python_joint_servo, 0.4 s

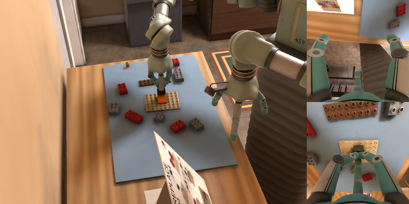R joints 70 74 -79 115 -131 102 79, 400 -404 71, 1 -1 -100, -34 94 -1, 0, tips 0 -4 145, 5 4 145, -5 4 146. L joints 100 12 -85 90 -121 120 -52, 483 -2 244, 0 0 -100, 0 -100 0, 142, tips 0 82 147, 71 -41 147, -71 -41 147. Torso joints 392. Base. Camera 1209 457 1066, -49 -55 -67, -72 69 -4
right.servo_j([1.226, 1.284, -1.377, 1.999, -2.287, 1.788, 1.377])
right.gripper.move(0.000)
right.move_thumb(0.000, -0.004, 0.145)
right.move_index(0.005, 0.004, 0.145)
right.move_middle(-0.005, 0.004, 0.146)
left.servo_j([1.744, 0.210, -1.478, 1.568, -2.116, 2.098, -0.908])
left.gripper.move(0.142)
left.move_thumb(0.000, 0.082, 0.147)
left.move_index(0.071, -0.041, 0.147)
left.move_middle(-0.071, -0.041, 0.147)
torso.move(0.392)
base.move(0.000, 0.000, 0.000)

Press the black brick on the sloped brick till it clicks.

right.servo_j([1.268, 1.248, -1.376, 2.015, -2.289, 1.850, 1.338])
right.gripper.move(0.011)
right.move_thumb(0.000, -0.016, 0.147)
right.move_index(0.014, 0.008, 0.146)
right.move_middle(-0.014, 0.008, 0.146)
left.servo_j([1.745, 0.215, -1.475, 1.578, -2.116, 2.099, -0.902])
